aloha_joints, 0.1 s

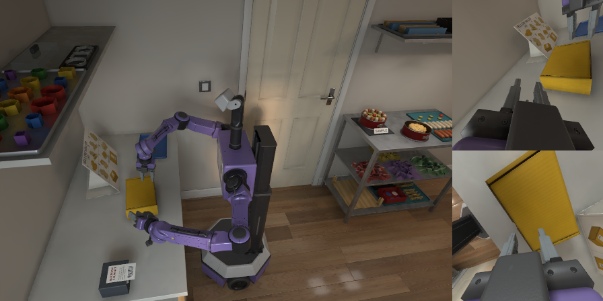R joints 110 7 81 71 -36 -108 16, 535 32 932, 4 2 -100, 99 -16 4, 45. L joints 57 88 119 108 -15 -33 -100, 569 301 951, 66 -71 -22, -69 -47 -56, 30. Torso joints 613. Base. Camera 286 1229 2019, -12 -79 -60, -99 12 4
[0.991, 1.539, 2.075, 1.891, -0.253, -0.571, -1.744, 0.31, 1.924, 0.128, 1.413, 1.233, -0.633, -1.879, 0.273, 0.48, 0.613, 0.000, 0.000, 0.000]

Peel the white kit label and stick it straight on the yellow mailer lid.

[0.975, 1.631, 2.066, 1.994, -0.413, -0.277, -1.270, 0.31, 1.945, 0.094, 1.374, 1.165, -0.655, -1.823, 0.439, 0.43, 0.612, 0.000, 0.000, 0.000]
